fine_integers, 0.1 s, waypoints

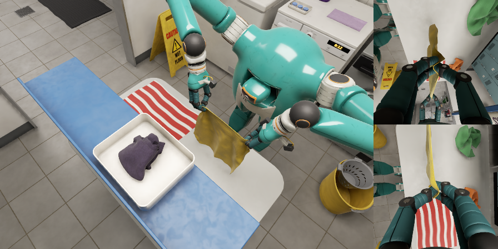R 406 -87 1108, 14 37 -92, 99 -5 14, 0, tips 0 -4 145, 12 0 146, -12 0 146. L 402 130 1107, 15 -37 -92, 99 5 14, 0, tips 0 3 145, 12 -3 148, -12 -3 147. Base. Camera 845 239 1809, -41 -37 -83, -70 72 2
40633,-8672,110771,-20871,-20452,-5539,0,0,-431,14488,1151,8,14554,-1151,-7,14595,40190,12957,110678,19251,19770,-2322,0,0,285,14492,1151,-254,14770,-1151,-318,14671,0,0,0

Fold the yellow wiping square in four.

41029,-8639,109539,-20935,-20532,-5439,0,0,2596,12346,1151,-2164,13130,-1152,-2459,13081,40584,12899,109530,19215,19776,-2373,0,0,-2685,12376,1152,2485,13103,-1151,2052,13214,29,30,5
